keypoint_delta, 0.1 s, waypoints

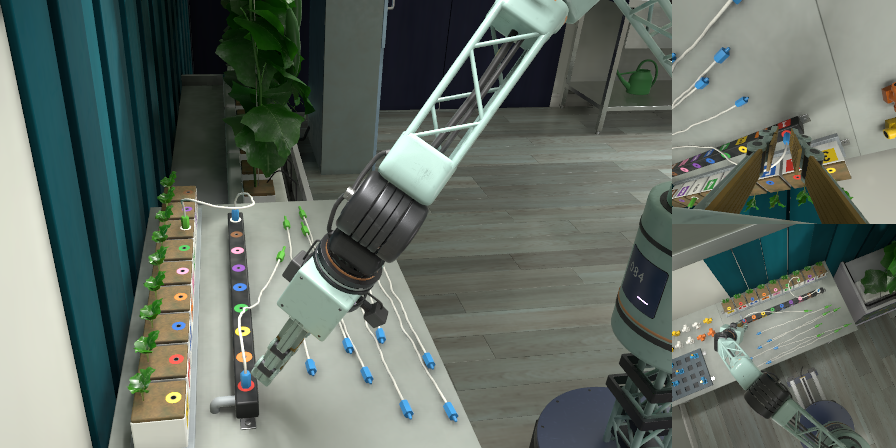R -73 672 759, -42 88 21, -44 0 -90, 24. Base. Camera 1583, 2 49 87, 100 -4 0

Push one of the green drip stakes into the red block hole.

R510481540519515473534515467 B500500500
